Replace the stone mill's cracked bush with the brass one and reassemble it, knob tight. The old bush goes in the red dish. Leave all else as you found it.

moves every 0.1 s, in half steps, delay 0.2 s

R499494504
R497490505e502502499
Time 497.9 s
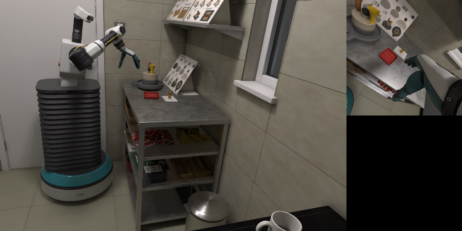C521 R433576654500600500593500537096t515488623i521606624m504606625r487607622l472604602e383556577

R497482505e493482498
R497468505e482454497
R497456505499500498500e476432496
R497446505e468412499
R498438507e461398503
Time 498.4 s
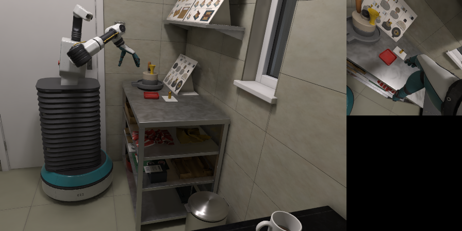C521 R433572654500600500593500538096t515488623i521606624m504606625r487607622l472604602e381551576

R500438506e470408503
R500446506e485432500
R502450506e492442500
R503450503e492442500
R501452504e492444500
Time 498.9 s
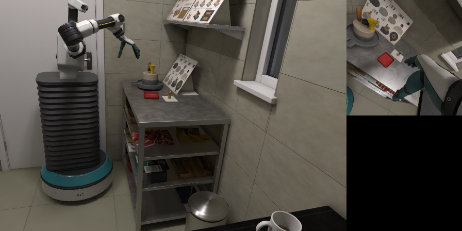C521 R432558654501600500593500538096t515488623i521606624m504606625r487607622l472604602e372526577

R500454506e496450499
R500452506e494448500
R501454504e498452499
R501452504e496450499
R501454504e498454499
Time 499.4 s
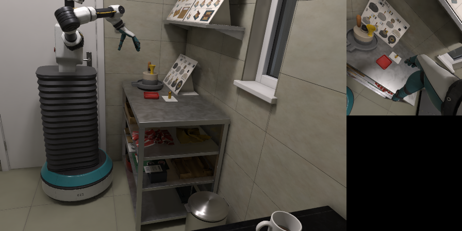C521 R432547654501600500593499538096t515488623i521606624m504606625r487607622l472604602e369508578

R499458504e499458498
R502456506e499458498
R502454506e499456498
R501456504e501458498
R501462504e507468494
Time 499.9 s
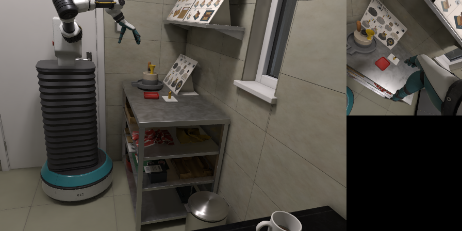C521 R432536654501600500593499538096t515488623i521606624m504606625r487607622l472604602e367494579

R501472504e510478493
hold
hold
R501500504501500502500
R501494504
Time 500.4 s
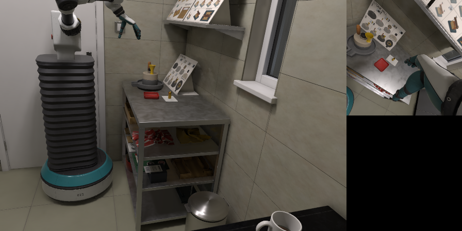C521 R433530654501600500593499538096t515488623i521606624m504606625r487607622l472604602e367484579

hold
hold
hold
Rr500497501
Ri501500500m501500500r500476499l501488505
Ri502500500m502500500r501442481l504457504
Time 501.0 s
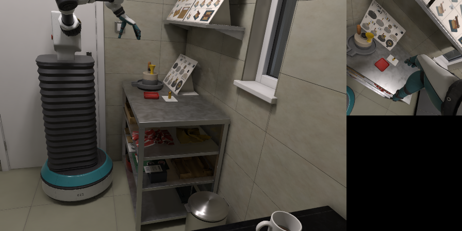C521 R433530654500600500593500537096t515488623i521606624m504606625r487607622l472604602e368484579

Ri502500500r502442455l507438480
Rr502465452l505453456
Rr501491470l502481458
Rl500499480
Rl500501493
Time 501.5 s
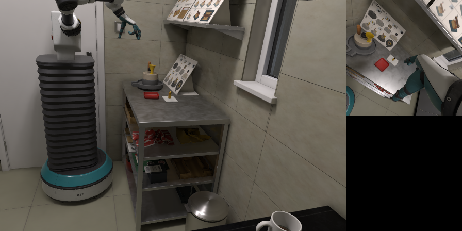C521 R433530654500600500593500537096t515488623i523605624m506606625r489540580l478540583e367484579

Rr501500498
R500498508502500501500r501500498l501500498
R499500517509502504500r500501496l501500499
R496500530516504506500
R495500541526506511500
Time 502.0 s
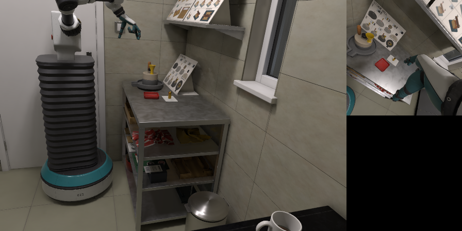C521 R432530655499600502593500537096t515488623i523606624m506606625r490539568l479539560e368484579

R494500552535508515500
R492498560545512520500
R491494569553516526500
R490488576561520532500
R493480577567522539500
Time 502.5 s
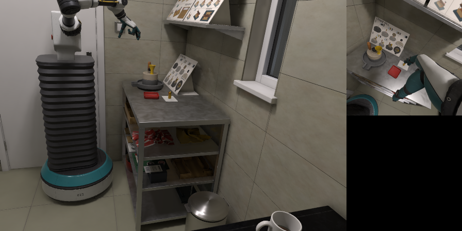C521 R430530667487594530595503531096t515488623i523606624m506606625r490540566l479539560e371488578

R496468574573526546500
R503458568578530555500
R513452559581532564500
R524446547585534571500
R540444530587536579500
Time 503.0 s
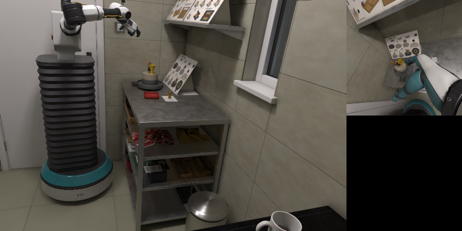C521 R428522686470550582594528518096t515488623i523606624m506606625r490540566l479539560e378502576

R553450512589538587500
R570460490592538594500
R581476471593538598500
R593500453592538603500
R599528438593538606500
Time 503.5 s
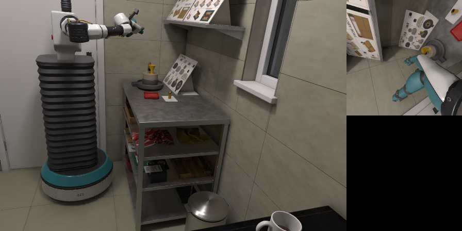C521 R442507689497462593560573532096t515488623i523606624m506606625r490540566l479539560e382522575

R600558428592538609500
R592586422592538609500
R579614419591538607500
R561636422590538603500
R543656425587540602500
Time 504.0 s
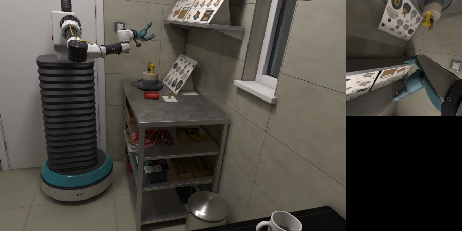C521 R469520669574443536507560579096t515488623i523606624m506606625r490540566l479539560e379546578

R522668433584540599500
R502674443578542592500
R482674451572546585500
R466664462564546577500
R457648467553546568500
